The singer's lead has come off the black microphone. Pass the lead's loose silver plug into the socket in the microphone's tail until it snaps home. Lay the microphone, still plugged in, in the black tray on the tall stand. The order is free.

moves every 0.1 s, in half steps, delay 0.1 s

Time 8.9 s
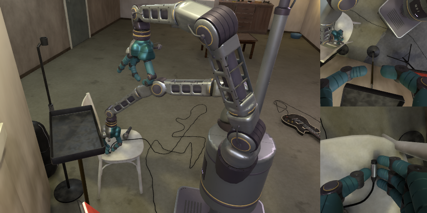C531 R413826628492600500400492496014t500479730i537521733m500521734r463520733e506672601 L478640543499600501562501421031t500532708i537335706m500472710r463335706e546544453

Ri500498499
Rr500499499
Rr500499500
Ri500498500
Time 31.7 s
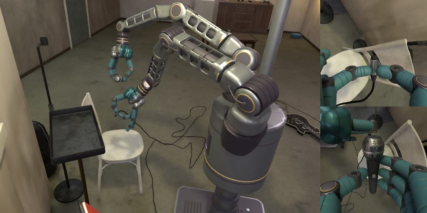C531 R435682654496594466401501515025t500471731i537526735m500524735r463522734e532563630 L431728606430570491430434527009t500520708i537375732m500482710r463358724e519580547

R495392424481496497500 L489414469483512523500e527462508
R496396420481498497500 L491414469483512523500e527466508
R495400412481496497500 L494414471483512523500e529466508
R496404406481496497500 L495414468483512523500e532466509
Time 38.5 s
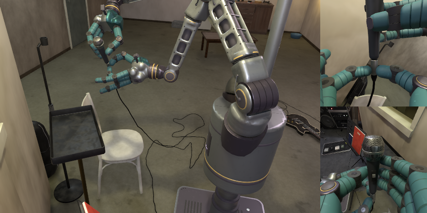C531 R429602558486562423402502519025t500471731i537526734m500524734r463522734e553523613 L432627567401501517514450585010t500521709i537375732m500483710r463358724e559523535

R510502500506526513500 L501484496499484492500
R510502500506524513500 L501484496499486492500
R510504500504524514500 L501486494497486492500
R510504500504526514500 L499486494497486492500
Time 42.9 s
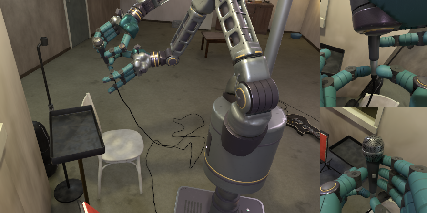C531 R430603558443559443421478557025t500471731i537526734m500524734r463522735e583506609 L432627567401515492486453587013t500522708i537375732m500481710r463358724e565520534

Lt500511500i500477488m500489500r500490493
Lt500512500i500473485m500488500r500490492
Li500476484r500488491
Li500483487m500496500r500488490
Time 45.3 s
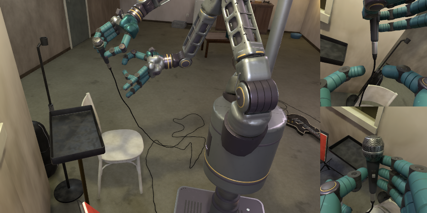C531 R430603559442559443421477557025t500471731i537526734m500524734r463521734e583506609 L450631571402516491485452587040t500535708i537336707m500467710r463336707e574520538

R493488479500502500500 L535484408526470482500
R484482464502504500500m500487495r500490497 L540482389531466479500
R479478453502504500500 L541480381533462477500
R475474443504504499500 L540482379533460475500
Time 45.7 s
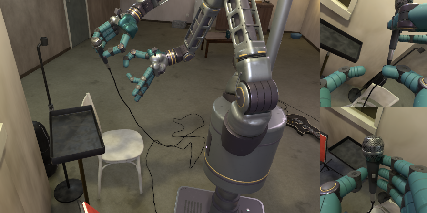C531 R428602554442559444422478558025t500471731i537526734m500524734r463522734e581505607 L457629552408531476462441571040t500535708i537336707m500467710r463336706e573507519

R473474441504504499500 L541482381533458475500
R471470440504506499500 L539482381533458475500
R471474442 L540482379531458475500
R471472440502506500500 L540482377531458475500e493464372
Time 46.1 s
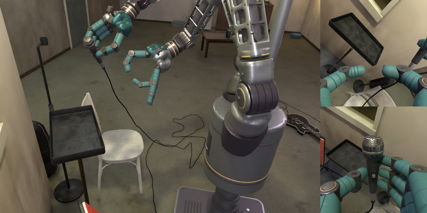C531 R423599545442562447423478559025t500471731i537526734m500524734r463522734e578505603 L465627532421550465439436547040t500535708i537336707m500467710r463336706e571498500

R471474442502506500500 L540482377531458475500e498470367
R472470437502504500500 L538482377533458475500
R471472440502504502500 L540482375531458475500
R471472440502506502500 L539482373531458475500
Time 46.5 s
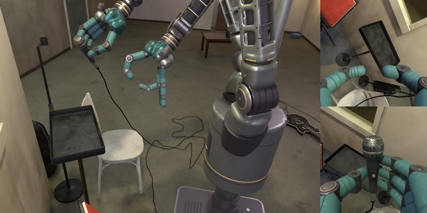C531 R415594532441564451424478561025t500471731i537526734m500524734r463522734e571504594 L474625505443573461419442509040t500535708i537336707m500467710r463336706e571491462

R471474442502506500500 L539484373531460475500
R471472442502506502500 L539484373531460475500
R471472442502506502500 L539484373531458475500
R473474441502504502500 L540484375531458475500
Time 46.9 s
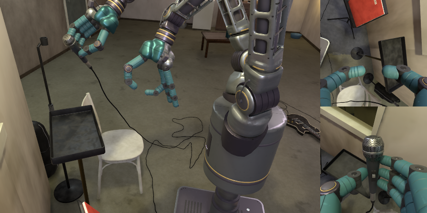C531 R409590523440566454426477563025t500471731i537526734m500524734r463522734e566503587 L482624483464587466413456480040t500535708i537336707m500467710r463336706e575492438

R474472445502504502500 L539484373531460475500
R476476451502504500500 L539486373529460475500
R479478457502504502500 L542486374529460475500e544532417
R486484472500504502500 L538488387525464478500
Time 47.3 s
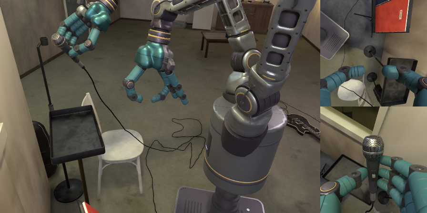C531 R403586511440568457427477565025t500471731i537526734m500524734r463522734e561504578 L490621459486597482417479449040t500535708i537336707m500467710r463336706e586499412

R494488485 L534490404521470481500
L526492431514476486500
R503492504 L518492459506484489500
L511494482
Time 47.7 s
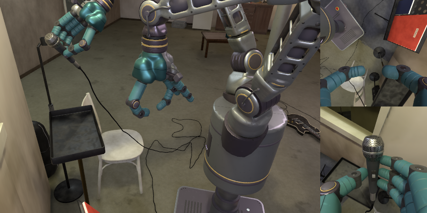C531 R400585506439568459428476566025t500471731i537526734m500524734r463522734e559504573 L497620439502600500429502430040t500535708i537336707m500467710r463336706e596505398

hold
hold
hold
hold
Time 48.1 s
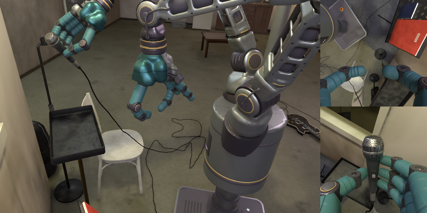C531 R400585507439568458428476566025t500471731i537526734m500524734r463522734e559504573 L498620437504600499430503429040t500535708i537336707m500467710r463336706e595505399

hold
hold
R505492507 L503496506
R505492509500500500500 L503496508
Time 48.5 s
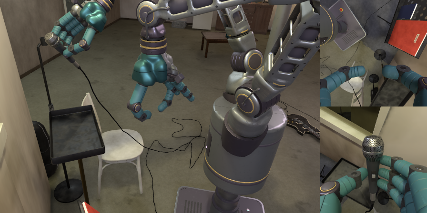C531 R400585507439568458428476566025t500471731i537526734m500524734r463522734e559504573 L498620437504600499430502429040t500535708i537336707m500467710r463336706e595505399

hold
hold
hold
R499492494
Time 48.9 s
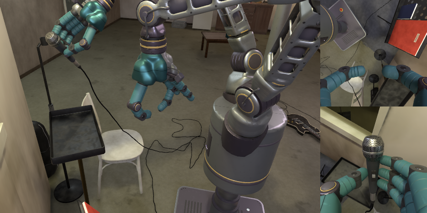C531 R400585508439568459428476566025t500471731i537526734m500524734r463522734e559504574 L498620438504600499430502429040t500535708i537336707m500467710r463336706e595504400

R492488487500502502500
R484484472
R476478459503504504500
R469476452503506504500
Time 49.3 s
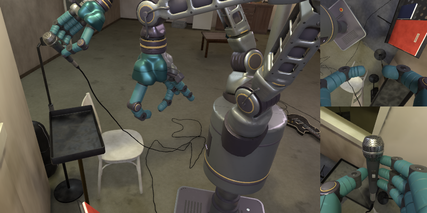C531 R397583504439568459429476566025t500471731i537526734m500524734r463522734e556505569 L498620438504600499430502429040t500535708i537336707m500467710r463336706e595505399

R466474447503506506500
R466474449501506506500
R466472448501506508500
R468472450501506508500
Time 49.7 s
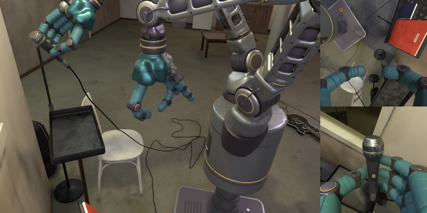C531 R390580493437568463432473568025t500471731i537526734m500524734r463522734e551507558 L497620438504600499430502429040t500535708i537336707m500467710r463336706e595505399

R468474450501506508500
R470480450503506506500
R472488450505504507500
R478500449507502507500 L503496504
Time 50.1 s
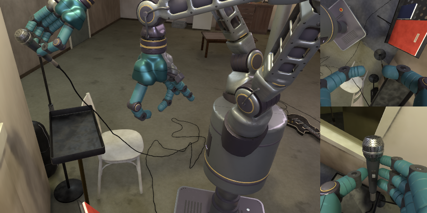C531 R383576484434567466434471570025t500471731i537526734m500524734r463522734e547510549 L498620438504600499430502429040t500535708i537336707m500467710r463336706e595505399

R482510450507502507500
R489522453511502504500
R493532455513500504500
R499542454515498504500
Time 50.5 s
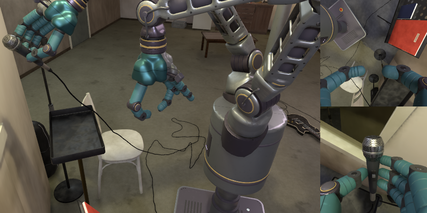C531 R378580473433569472435464568025t500471731i537526734m500524734r463522734e542516534 L497620438504600499430502429040t500535708i537336707m500467710r463336706e595504400

R501548455517498504500
R503550453517498504500
R501550453517498504500 L504496501
R501550453517498504500
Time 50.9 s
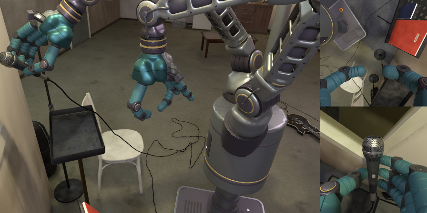C531 R377591464433571479434456562025t500471731i537526734m500524734r463522734e539522522 L497620438504600499430502429040t500535708i537336707m500467710r463336706e595504400

R501548453516496502500
R503550453516496502500
R501550455516498502500
R503550453517496504500
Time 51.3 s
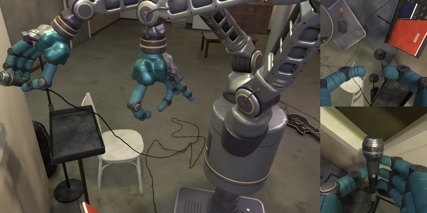C531 R377602454434574487433449554025t500471731i537526734m500524734r463522734e536531510 L497620438504600499430502429040t500535708i537336707m500467710r463336706e595504399

R504548459516494502500
R509546464514490500500
R515544476514486500500
R520542485512480498500
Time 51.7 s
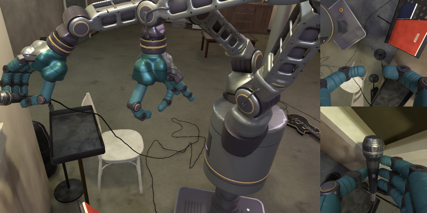C531 R377613446435576493430444545025t500471731i537526734m500524734r463522734e534539502 L497620438504600499430502429040t500535708i537336707m500467710r463336706e595505399

R525540494512476496500
R527536504509472493500
R534536509508468489500
R534534513508466487500
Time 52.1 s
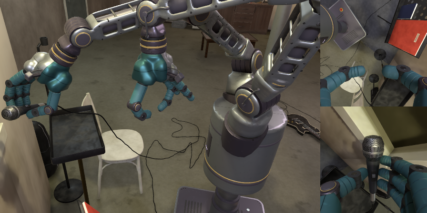C531 R381623444439579489422443527025t500471731i537526734m500524734r463522734e533537507 L498620438504600499430502429040t500535708i537336707m500467710r463336706e595504400

R534534513508466487500
R534534513510466486500
R536534511510466484500
R536534511510466484500
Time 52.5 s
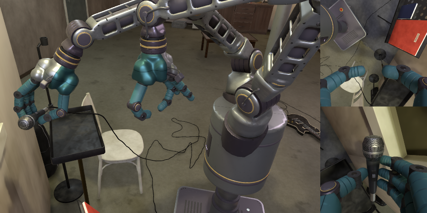C531 R388631446450585483414449502025t500471731i537526734m500524734r463522734e528537515 L498620438504600499430502429040t500535708i537336707m500467710r463336706e595504399

R534534513508466485500
R534536513508466487500
R534536513508466487500
R534536511510466486500
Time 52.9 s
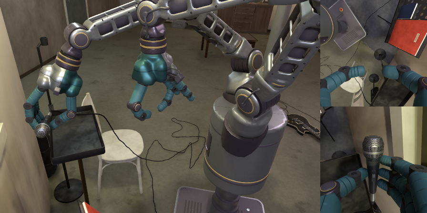C531 R395639448462590479412458478025t500471731i537526734m500524734r463522734e523540521 L497620438504600499430502429040t500535708i537336707m500467710r463336706e595505399

R532536513510466486500
R533534517510468486500
R530530524508470489500
R527526532509470491500
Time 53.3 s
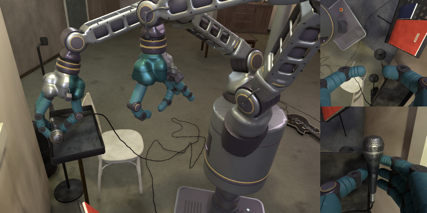C531 R402647450475595479416468455025t500471731i537526734m500524734r463521734e519545524 L497620438504600499430502429040t500535708i537336707m500467710r463336706e595505399

R524522539509470493500
R521514547509472493500
R520510554509474495500
R519508560510476497500
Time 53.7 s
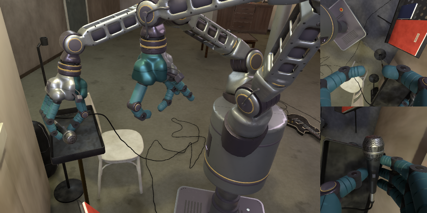C531 R406652458484597482426476437025t500471731i537526734m500524734r463521734e516547529 L498620438504600499430502429040t500535708i537336707m500467710r463336706e595505399

R519508562510476497500
R517508562510474497500
R517508560510474497500
R514506554510478497500
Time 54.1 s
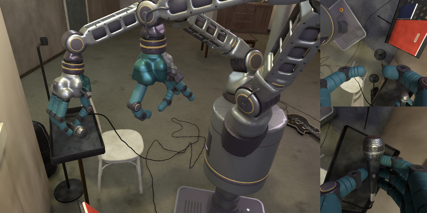C531 R410655469488598486438482424025t500471731i537526734m500524734r463521734e516544535 L498620438504600499430502429040t500535708i537336707m500467710r463336706e595504399

R515504546508482497500
R511500533506486497500
R508498523504492497500
R504496512502496498500
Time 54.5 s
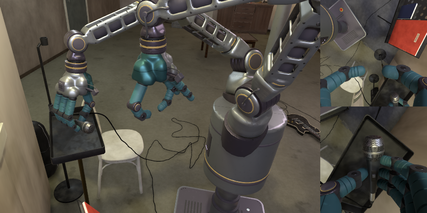C531 R412657477491599489447486417025t500471731i537526734m500524734r463521734e516544538 L498620438504600499430502429040t500535708i537336707m500467710r463336706e595504399

R503496506
hold
hold
hold
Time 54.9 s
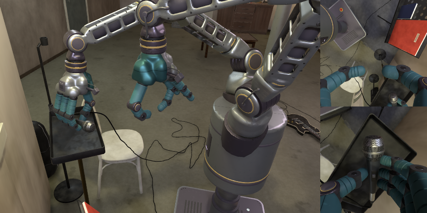C531 R412657478492599490448487416025t500471731i537526734m500524734r463521734e516544538 L497620438504600499430502429040t500535708i537336707m500467710r463336706e595505399

hold
hold
hold
hold
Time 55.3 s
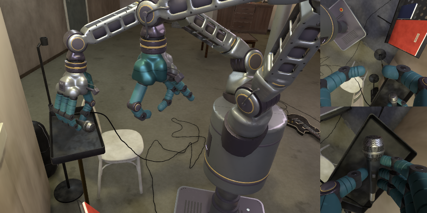C531 R412657478492599490448487416025t500471731i537526734m500524734r463521734e516544538 L498620438504600499430502429040t500535708i537336707m500467710r463336706e595504399

hold
hold
hold
R502500502502500500500
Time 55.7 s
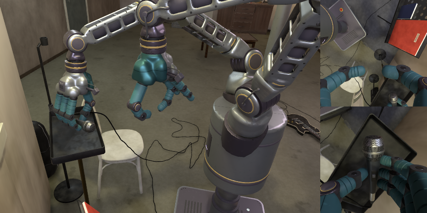C531 R412657478492599490448487416025t500471731i537526734m500524734r463521734e516544538 L498620438504600499430502429040t500535708i537336707m500467710r463336706e595504399

R502506500506502499500
R502518500510506500500
R502526500514508500500
R502532500516510502500
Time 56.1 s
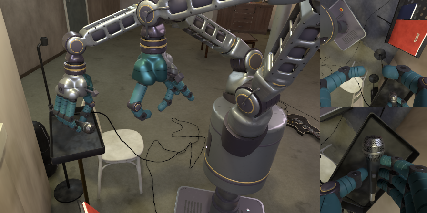C531 R412660478492600495445492417025t500471731i537526734m500524734r463521734e515548532 L498620438504600499430502429040t500535708i537336707m500467710r463336706e595504399

R500534502518510501500
R502536502518510501500
R502534502516510502500
R502528502512508502500
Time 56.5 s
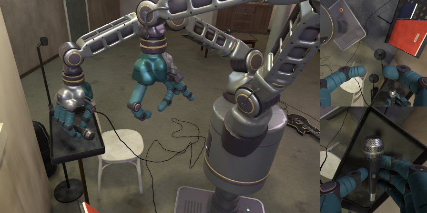C531 R411668479493599509439503421025t500471731i537526734m500524734r463522734e514555522 L498620438504600499430502429040t500535708i537336707m500467710r463336706e595505399

R502522502506504501500
R503518504
R505516503
R505512503
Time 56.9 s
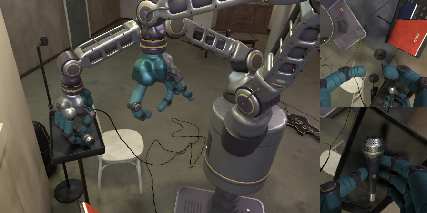C531 R411673479493599513437506423025t500471731i537526734m500524734r463522734e513558519 L498620438504600499430502429040t500535708i537336707m500467710r463336706e595505399

R502508502
R502504502
R502504502
hold
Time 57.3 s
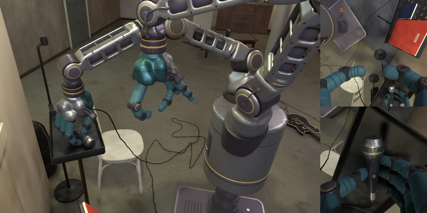C531 R411676479493599513437506423025t500471731i537526734m500524734r463522734e512559519 L498620438504600499430502429040t500535708i537336707m500467710r463336706e595504400

hold
hold
hold
hold
